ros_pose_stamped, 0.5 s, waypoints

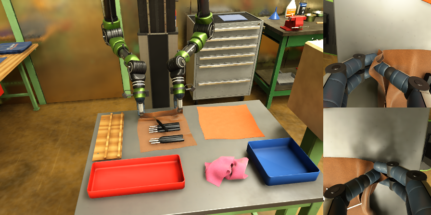R 385 -79 873, 0 0 -100, -99 -15 0, 0, tips 0 -4 141, 12 4 143, -12 6 144. L 355 113 874, 0 0 -100, 99 15 0, 0, tips 0 4 142, 12 -7 145, -12 -7 145. Base. Camera 1395 76 1560, -84 -4 -54, -3 100 -4
right_pose: {position: {x: 0.3850, y: -0.0791, z: 0.8732}, orientation: {x: -0.759, y: 0.651, z: -0.001, w: 0.000}}
right_gripper: {position: 0.0000}
right_thumb: {thumb_x: 0.0000, thumb_y: -0.0036, thumb_z: 0.1406}
right_index: {index_x: 0.0115, index_y: 0.0036, index_z: 0.1435}
right_middle: {middle_x: -0.0115, middle_y: 0.0062, middle_z: 0.1443}
left_pose: {position: {x: 0.3546, y: 0.1131, z: 0.8736}, orientation: {x: 0.651, y: 0.759, z: 0.001, w: 0.001}}
left_gripper: {position: 0.0000}
left_thumb: {thumb_x: 0.0000, thumb_y: 0.0040, thumb_z: 0.1416}
left_index: {index_x: 0.0115, index_y: -0.0072, index_z: 0.1447}
left_middle: {middle_x: -0.0115, middle_y: -0.0075, middle_z: 0.1449}
base: {forward: 0.0000, left: 0.0000, turn_left: 0.000}

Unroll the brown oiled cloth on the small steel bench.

right_pose: {position: {x: 0.3853, y: -0.0782, z: 0.8727}, orientation: {x: -0.758, y: 0.652, z: -0.001, w: 0.000}}
right_thumb: {thumb_x: 0.0000, thumb_y: 0.0107, thumb_z: 0.1325}
right_index: {index_x: 0.0115, index_y: -0.0076, index_z: 0.1375}
right_middle: {middle_x: -0.0115, middle_y: -0.0085, middle_z: 0.1370}
left_pose: {position: {x: 0.3549, y: 0.1127, z: 0.8731}, orientation: {x: 0.651, y: 0.759, z: 0.001, w: 0.002}}
left_gripper: {position: 0.0227}
left_thumb: {thumb_x: 0.0000, thumb_y: 0.0203, thumb_z: 0.1459}
left_index: {index_x: 0.0115, index_y: -0.0190, index_z: 0.1467}
left_middle: {middle_x: -0.0115, middle_y: -0.0186, middle_z: 0.1469}
base: {forward: 0.0001, left: -0.0004, turn_left: 0.000}
